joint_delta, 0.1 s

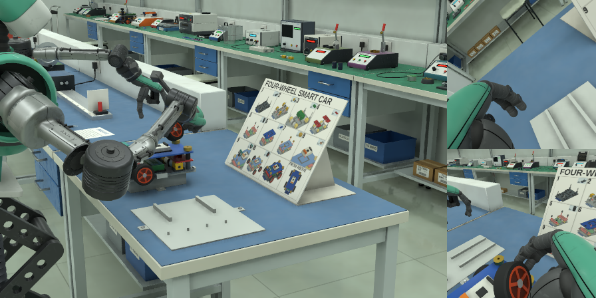R joints 52 57 -41 114 92 -46 26, 496 -68 175, -16 68 -71, 90 40 18, 51, tips 15 12 124, 24 78 126, 6 79 125, -10 42 56, -22 41 51. L joints 108 70 -99 106 69 -59 42, 568 300 138, 0 0 -100, -100 1 0, 66, tips 15 -6 124, 23 -88 126, 6 -87 126, -10 -40 66, -21 -39 60. Torso joints 214. Base. Camera -133 -1623 583, 43 86 -27, 89 -45 -1

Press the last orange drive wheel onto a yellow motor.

R316544566464666651345485t502523496i499488498m500489498r500500500l501500500 L499499499499500500500501t500500500i500500500m500500500r500500500l500500500 B500500500
